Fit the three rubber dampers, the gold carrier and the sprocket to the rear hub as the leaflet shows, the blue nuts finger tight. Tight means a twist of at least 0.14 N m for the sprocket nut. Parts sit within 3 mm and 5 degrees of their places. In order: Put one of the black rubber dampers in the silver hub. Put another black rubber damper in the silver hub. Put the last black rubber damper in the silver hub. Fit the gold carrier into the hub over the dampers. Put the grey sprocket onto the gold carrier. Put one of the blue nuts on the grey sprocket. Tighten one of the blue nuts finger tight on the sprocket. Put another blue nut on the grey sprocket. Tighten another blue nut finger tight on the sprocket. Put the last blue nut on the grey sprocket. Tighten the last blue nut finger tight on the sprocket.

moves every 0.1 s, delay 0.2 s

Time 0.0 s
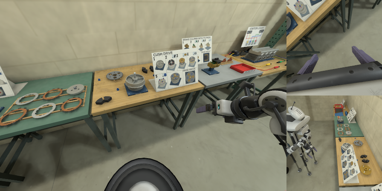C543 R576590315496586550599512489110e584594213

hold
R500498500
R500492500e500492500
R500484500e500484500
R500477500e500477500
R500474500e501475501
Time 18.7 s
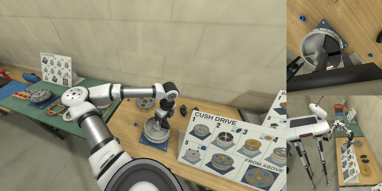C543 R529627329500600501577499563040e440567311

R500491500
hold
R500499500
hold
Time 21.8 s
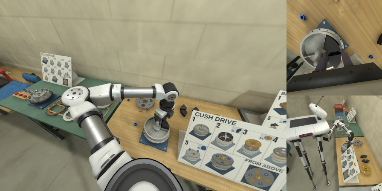C543 R529628329500600501576500565040e441566311

hold
hold
R500501498500500500510
R500501498500500500504
R500493498
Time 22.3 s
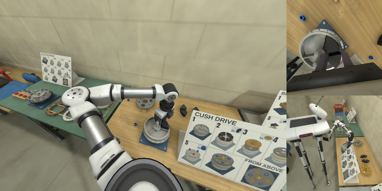C543 R529629329499600502576500566040e441567311

R500480499
R503468502500503500500
R512466510503507499500
R521474518508510497500
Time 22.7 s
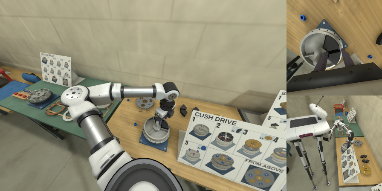C543 R529625329499600502576499566044e440564311

R527483524516512495500
R529490526523514492505
R529494526527514491500e501506503
R531498528528514491510
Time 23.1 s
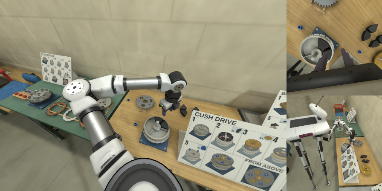C543 R537614336504599514583489554044e445559313

R536501531527516492500
R539506531519518498515
R540513530505519507500
R537518527492518514500
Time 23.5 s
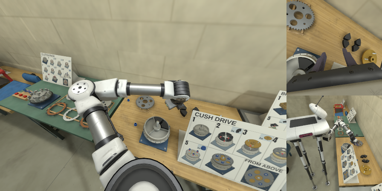C543 R551612348523585548589462524054e447563316

R530520521483516517500
R525522516478514518500
R524525514477514517500
R524532514480514515500
